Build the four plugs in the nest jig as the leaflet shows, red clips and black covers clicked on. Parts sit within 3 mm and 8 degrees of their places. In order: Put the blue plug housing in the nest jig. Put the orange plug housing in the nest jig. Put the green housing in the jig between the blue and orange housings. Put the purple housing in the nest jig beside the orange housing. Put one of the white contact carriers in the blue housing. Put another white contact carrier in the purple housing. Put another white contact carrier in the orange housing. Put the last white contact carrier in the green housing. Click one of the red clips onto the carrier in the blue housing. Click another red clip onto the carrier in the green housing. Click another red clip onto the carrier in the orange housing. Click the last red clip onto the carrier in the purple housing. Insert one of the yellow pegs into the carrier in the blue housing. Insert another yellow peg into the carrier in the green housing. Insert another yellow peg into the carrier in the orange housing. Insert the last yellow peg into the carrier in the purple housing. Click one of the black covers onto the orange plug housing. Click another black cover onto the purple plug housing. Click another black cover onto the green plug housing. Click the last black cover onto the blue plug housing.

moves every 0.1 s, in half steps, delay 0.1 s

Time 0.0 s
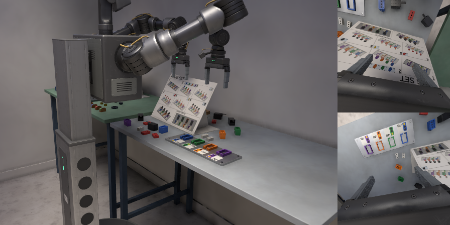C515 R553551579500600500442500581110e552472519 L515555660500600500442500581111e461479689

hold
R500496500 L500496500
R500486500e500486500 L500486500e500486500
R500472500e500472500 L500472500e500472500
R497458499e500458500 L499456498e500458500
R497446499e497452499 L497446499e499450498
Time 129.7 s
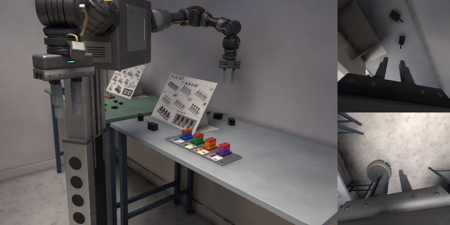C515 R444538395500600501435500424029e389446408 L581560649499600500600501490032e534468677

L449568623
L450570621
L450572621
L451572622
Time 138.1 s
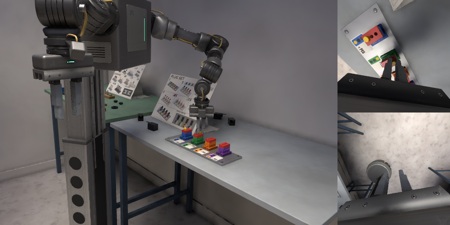C515 R444538395500600501435500424029e389446408 L537606570500600500600500494011e558509620

hold
L500490500
L501470502
L527456504500500500508
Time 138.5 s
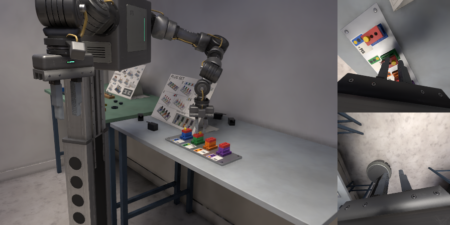C515 R444538395500600501435500424029e389446408 L537606570500600500600500494024e558509620

L571460506
L609474520e506454533
L627488540e501462545
L631496558e497468551
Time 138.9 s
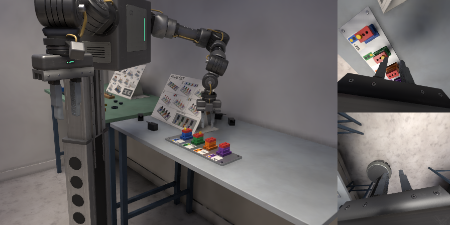C515 R444538395500600501435501424029e389446408 L548599571500600500600500494032e560501624

L629500571e494478548
L625498580e493478544
L617498588
L603500600
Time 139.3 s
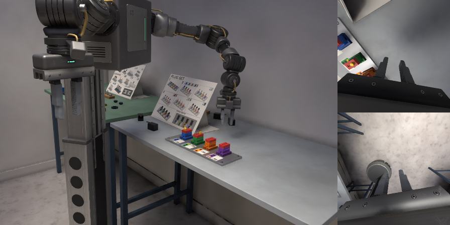C515 R444538395500600501435500424029e389446408 L573599584499600500600501494032e559496633

L586498609501502497500
L560500624
L534500635
L506500641e465484585
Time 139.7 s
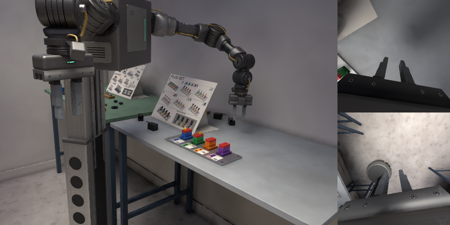C515 R444538395500600501435500424029e389446408 L590598604500600500600500493032e557494641

L480498641
L462498639500502500500
L447500638
L440500637
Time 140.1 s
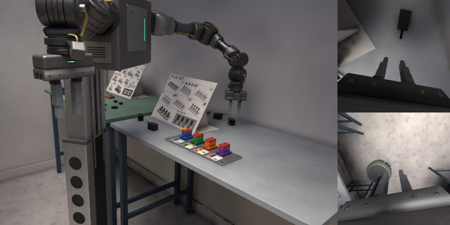C515 R444538395500600501435500424029e389446408 L588598631500600500600500493032e549491659

L437500634
L434500633
L434500633500502500500e421486577
L433500632e415490571
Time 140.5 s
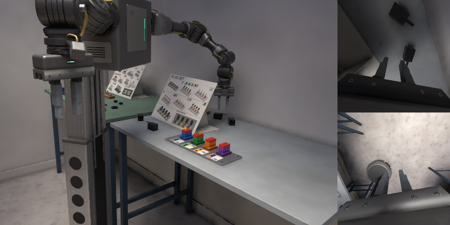C515 R444538395500600501435500424029e389446408 L577598657500600500600500492032e534490678

L434500633e416496564
L432500634
L435500635
L436502632
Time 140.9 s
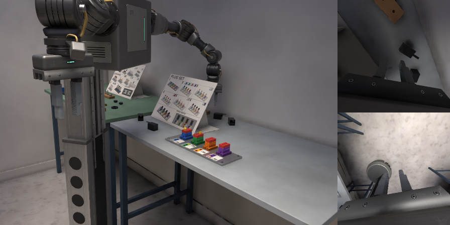C515 R444538395500600501435500424029e389446408 L564598682500600500600500491032e518488690

L436506630
L441512621500502500500
L444520610
L455528591
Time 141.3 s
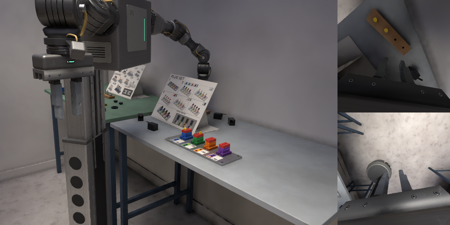C515 R444538395500600501435500424029e389446408 L552599707500600500600500491032e507488696

L466534569
L479534547
L489528526
L495522512
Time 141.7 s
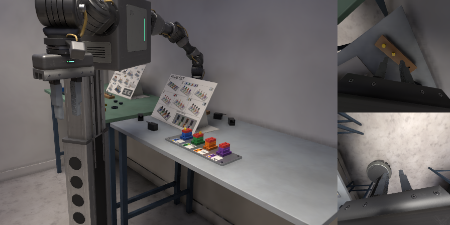C515 R444538395500600501435500424029e389446408 L545605722500600500600500490032e507491696

L497514504
hold
hold
hold
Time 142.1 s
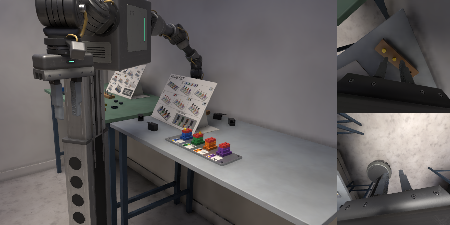C515 R444538395500600501435500424029e389446408 L545609723500600500600500490032e509493695

L502510499
L504520498
L504528498
L501526502
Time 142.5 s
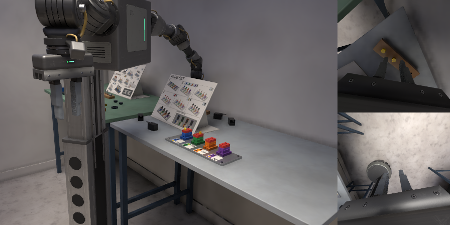C515 R444538395500600501435500424029e389446408 L545611723500600500600500490032e510495694

L500522500
L498514501500500500468
hold
L500502500
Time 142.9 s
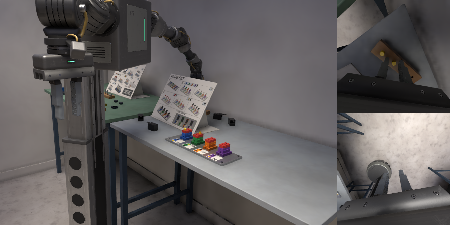C515 R444538395500600501435500424029e389446408 L545615723500600500600500490019e512498693

hold
L500496500
L500478500
L503456494
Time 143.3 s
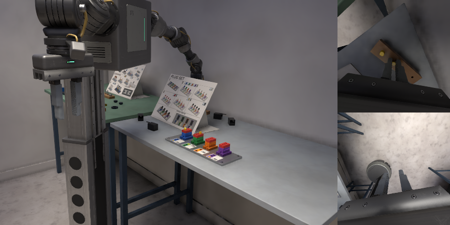C515 R444538395500600501435500424029e389446408 L545614723500600500600500490011e512498692

L520442460
L537440420
L554452387501500502500
L560468372
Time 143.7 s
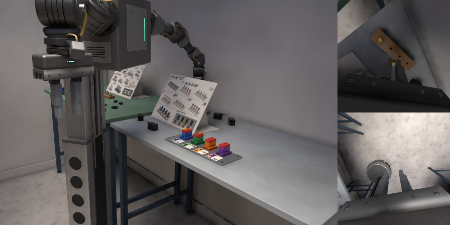C515 R444538395500600501435500424029e389446408 L549604714501600500600499490011e508491696

L567484364
L569492363
L568494361
L566494362
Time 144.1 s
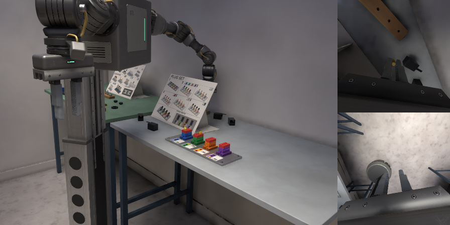C515 R444538395500600501435500424029e389446408 L562601688500600501600500491011e514490693

L566492362
L567492360500498500500
L568492361
L566494362
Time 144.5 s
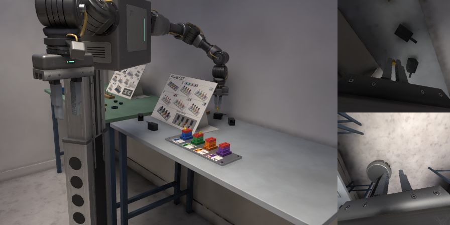C515 R444538395500600501435500424029e389446408 L574599662500600501600500491011e528492683

L564494363
L562494362
L556492361
L549492355e567506394
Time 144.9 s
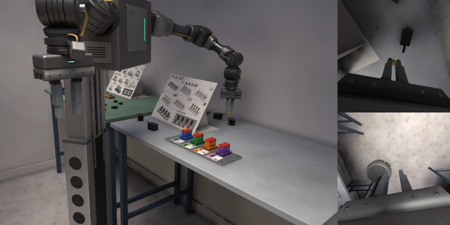C515 R444538395500600501435500424029e389446408 L586598635500600501600500492011e543495667

L529492356
L510490358
L478490363499498498500
L451490370
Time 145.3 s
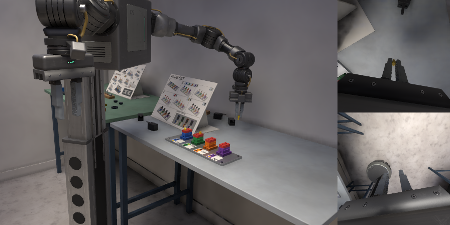C515 R444538395500600501435500424029e389446408 L591597608500600501600500492011e554497647

L421492383e517506451
L404490392
L389490402
L382490406
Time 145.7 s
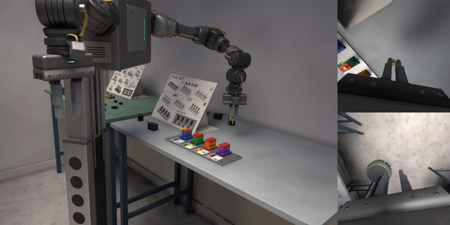C515 R444538395500600501435500424029e389446408 L576595585501600500600499492011e557498637

L385494409e517500428
L393498407e518494409
L413504405e518484392
L435512410e509498396
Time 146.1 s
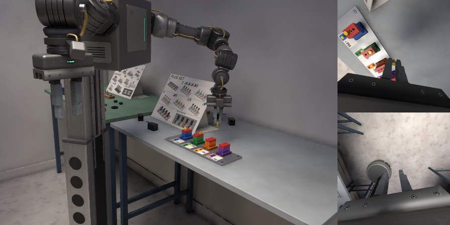C515 R444538395500600501435500424029e389446408 L554594568501600500600499492011e560499624

L459522425
L477530442
L491532466
L498528483
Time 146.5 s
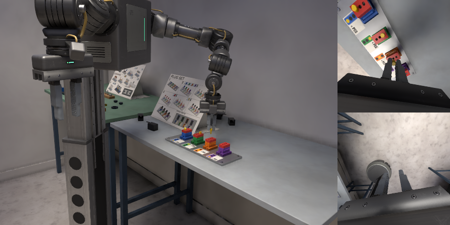C515 R444539395500600501435500424029e389446408 L547598554500600501600500492011e560501607

L500518496
L500510500
L500504500
hold
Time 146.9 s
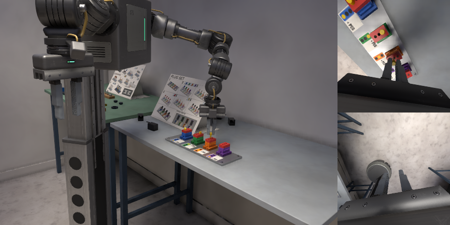C515 R444538395500600501435500424029e389446408 L547601553500600500600500492011e560504604

hold
hold
L504500503
L505500504
L505504504499498503500
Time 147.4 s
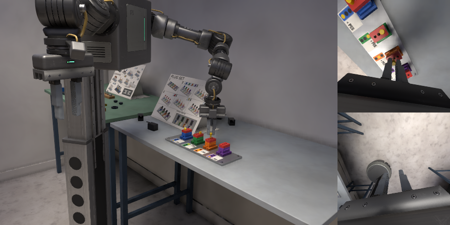C515 R444538395500600501435500424029e389446408 L547602553500600500600500492011e560504605

L502508504
L499510503
L498512501
L500516500
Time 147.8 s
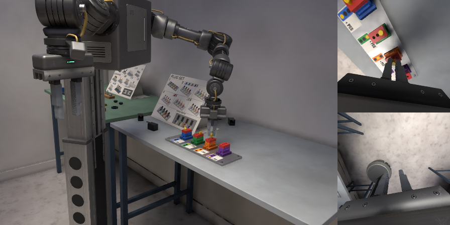C515 R444538395500600501435500424029e389446408 L547603553499600500600501493011e559505606

L500518500
L500516500
L500510500
hold
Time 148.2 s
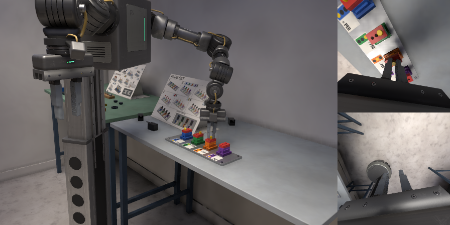C515 R444538395500600501435500424029e389446408 L547606553499600500600501493011e559507605

L500502500
hold
hold
L500502500500500500513
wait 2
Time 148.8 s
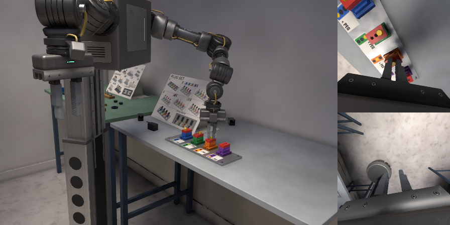C515 R444538395500600501435500424029e389446408 L547606553499600500600501493012e559508605

hold
L501488502
L499466503
L503448523499500498508
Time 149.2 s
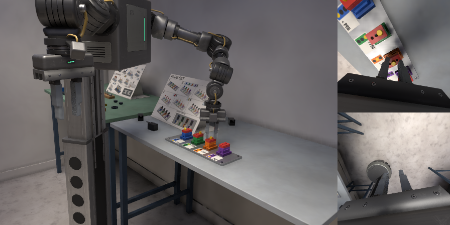C515 R444538395500600501435500424029e389446408 L547605553499600500600501493024e559508605

L511440560e512452562
L534448593e508446595
L568460605
L595472602501502502500
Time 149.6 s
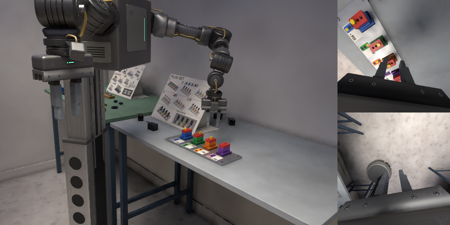C515 R444539395500600501435501424029e389446408 L551595565500600500600500493032e561499616

L612478595
L617480588
L621482586
L615482591e492470540
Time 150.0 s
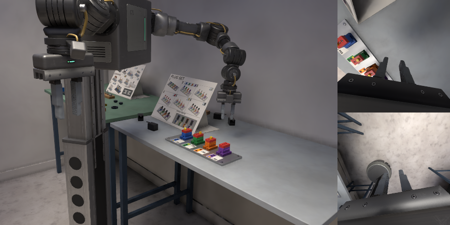C515 R444538395500600501435500424029e389446408 L573591583499600500600501492032e559493633

L603482600
L584484614
L557486624
L523490632
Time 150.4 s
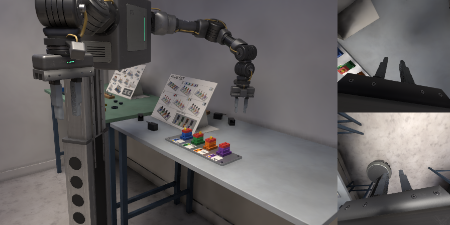C515 R444538395500600501435500424029e389446408 L591588602499600500600501492032e557488641

L491494635
L463498638
L445502637e434488608
L434506633500502500500e428490605
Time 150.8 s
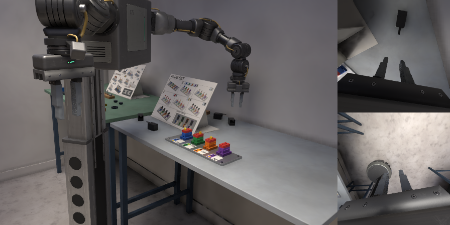C515 R444538395500600501435500424029e389446408 L589587628500600500600500492032e550486658

L428510632e423494599
L428512632e417500592
L429512633e411498584
L428516632e412504575
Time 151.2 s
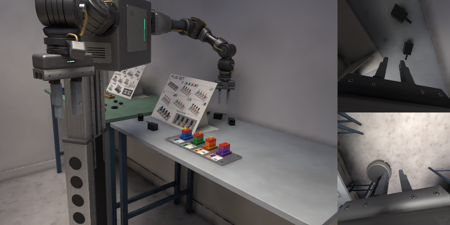C515 R444538395500600501435500424029e389447409 L576589654499600500600501491032e535485677

L430516631e412500566
L427518632
L428518632
L429520633
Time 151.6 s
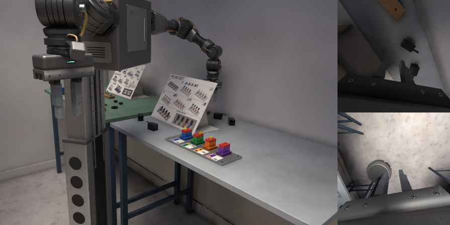C515 R444538395500600501435500424029e389446408 L563592679499600500600500491032e518485691

L431520632
L431520632
L431522628
L435528619
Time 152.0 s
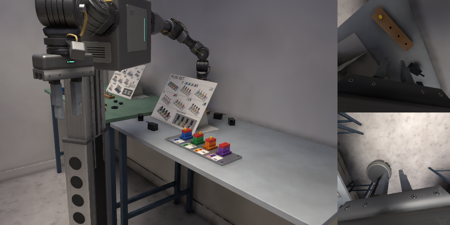C515 R444538395500600501435500424029e389446408 L549596705499600500600501491032e504486698

L442534609502502499500
L454538589
L465542568
L477538543
